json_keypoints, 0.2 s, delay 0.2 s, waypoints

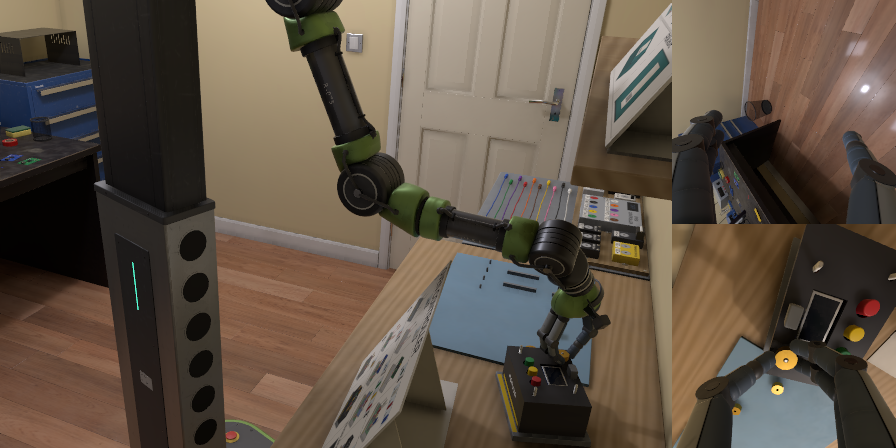R 253 -732 949, -1 1 -100, -86 51 1, 16, tips 0 -17 144, 12 15 146, -12 17 146. L 216 646 918, 54 41 -74, -62 -40 -67, 126, tips 0 75 145, 12 -74 147, -12 -74 147. Base. Camera -751 -1027 1620, 69 59 -41, 66 -75 3
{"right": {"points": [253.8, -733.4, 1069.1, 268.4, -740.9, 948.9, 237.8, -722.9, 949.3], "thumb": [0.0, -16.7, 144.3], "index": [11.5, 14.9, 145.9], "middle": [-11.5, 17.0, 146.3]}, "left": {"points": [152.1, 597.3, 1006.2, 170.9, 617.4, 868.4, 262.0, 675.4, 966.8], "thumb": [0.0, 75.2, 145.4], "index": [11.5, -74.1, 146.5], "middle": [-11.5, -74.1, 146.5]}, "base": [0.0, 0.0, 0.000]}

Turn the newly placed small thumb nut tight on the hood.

{"right": {"points": [253.5, -731.4, 1069.0, 259.0, -740.7, 949.1, 249.0, -722.3, 949.0], "thumb": [0.0, -9.3, 141.4], "index": [11.5, 10.0, 144.2], "middle": [-11.5, 8.4, 143.6]}, "left": {"points": [152.6, 598.2, 1006.2, 171.0, 617.8, 868.3, 262.6, 675.9, 966.2]}, "base": [0.2, 0.3, 0.000]}
